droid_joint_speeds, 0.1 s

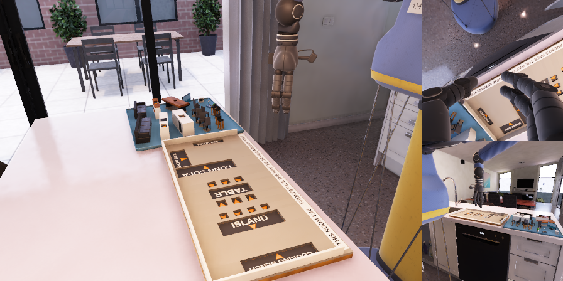R joints 115 32 -119 135 -64 4 134, 532 -111 189, 1 2 -100, 57 82 2, 42, tips 0 -39 177, 15 25 178, -15 25 178. Torso joints 846. Base. Camera 992 678 515, -25 -86 -45, -96 29 -3

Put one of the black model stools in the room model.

[0.00, 0.48, -0.15, -0.01, -0.09, -0.11, -0.17, 0.82, 0.000, 0.037, 0.000, 0.000, 0.000, 0.000, 0.000, 0.000, 0.000, 0.015, 0.000, 0.000, 0.00]
